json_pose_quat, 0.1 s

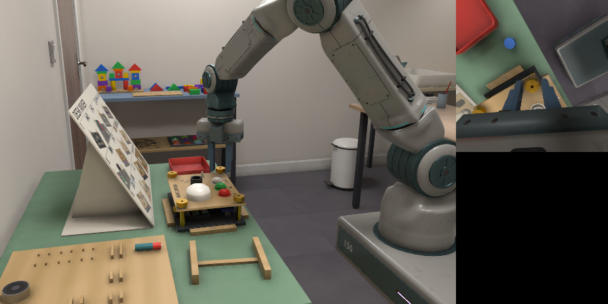R 395 -334 76, 0 0 -100, -89 46 0, 31. Base. Camera 640 666 423, -25 -93 -29, -97 26 0
{"arm": {"position": [0.395, -0.334, 0.076], "rotation": [0.001, 0.518, -0.855, 0.002], "gripper": 0.031}, "base": [0.000, 0.000, 0.000]}

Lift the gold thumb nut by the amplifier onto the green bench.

{"arm": {"rotation": [0.001, 0.275, -0.961, 0.001]}}
